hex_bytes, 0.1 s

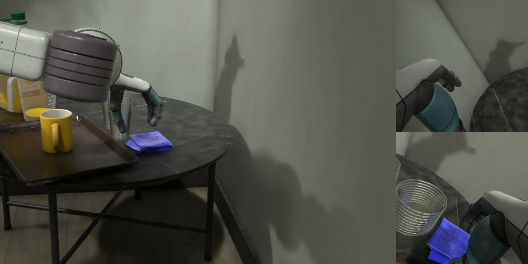R -147 522 1515, 15 98 8, 88 -17 44, 62, tips 22 16 154, 30 99 155, 6 98 155. L -423 145 1779, 10 99 10, -71 14 -69, 119, tips 21 14 152, 30 -130 154, 6 -130 154. Camera 1001, 1 34 94, 100 -4 0

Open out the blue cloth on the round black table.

81B80184F80080080097F80181E800800821800800822800802800800800800800000800800800800800800800800800
